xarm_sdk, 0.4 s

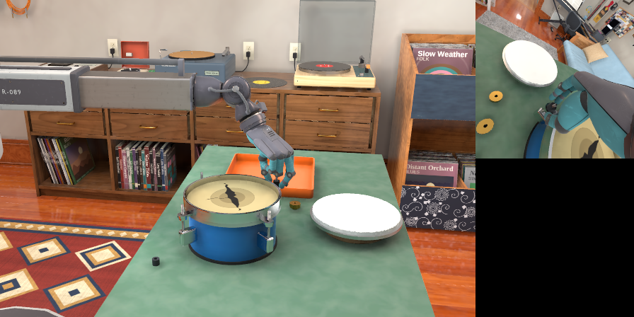R 817 -297 122, -1 1 -100, 62 -78 -1, 26, tips 15 27 121, 23 68 123, 7 68 122, -9 31 78, -19 32 70. Base. Camera 443 -1351 592, 24 91 -35, 97 -25 0
arm.set_servo_cartesian([817.4, -296.7, 121.9, -179.3, 0.1, 38.5])
arm.set_gripper_position(237)
arm.move_thumb(15.2, 26.8, 121.4)
arm.move_index(23.5, 67.7, 122.8)
arm.move_middle(6.8, 67.9, 122.5)
arm.move_ring(-8.6, 31.1, 78.5)
arm.move_little(-18.5, 32.2, 70.4)
base.move(0.0, 0.0, 0.0)

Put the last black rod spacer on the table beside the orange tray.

arm.set_servo_cartesian([817.5, -296.6, 122.1, -179.3, 0.1, 38.5])
arm.set_gripper_position(89)
arm.move_thumb(15.3, 33.3, 121.4)
arm.move_index(23.5, 61.7, 122.3)
arm.move_middle(6.4, 61.5, 122.5)
arm.move_ring(-8.7, 31.0, 78.1)
arm.move_little(-17.7, 32.6, 70.3)
base.move(-0.1, 0.1, 0.0)
